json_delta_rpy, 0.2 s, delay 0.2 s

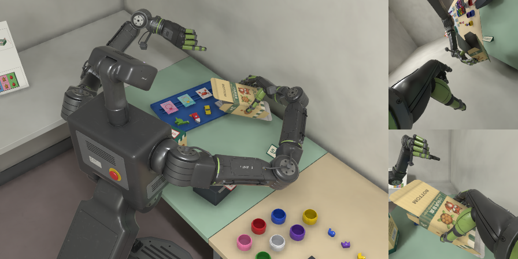R 535 -119 225, -28 66 -69, 64 67 38, 95, tips 14 -14 122, 21 97 125, 4 96 125, -13 95 122, -27 94 108. L 539 100 374, 80 -51 -32, 53 85 0, 68, tips 15 10 123, 15 -101 125, 6 -44 74, -10 -41 66, -21 -39 60. Base. Camera -682 -845 1396, 57 45 -69, 61 -79 -2

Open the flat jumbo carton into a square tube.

{"right": {"position": {"x": -2.1, "y": -11.9, "z": 2.6}, "rotation": {"roll": 5.8, "pitch": 3.7, "yaw": -4.1}, "grip": 0.84, "thumb": {"thumb_x": 1.1, "thumb_y": -0.2, "thumb_z": -0.1}}, "left": {"position": {"x": 2.8, "y": -14.8, "z": -6.3}, "rotation": {"roll": 0.1, "pitch": -0.3, "yaw": 0.0}}}
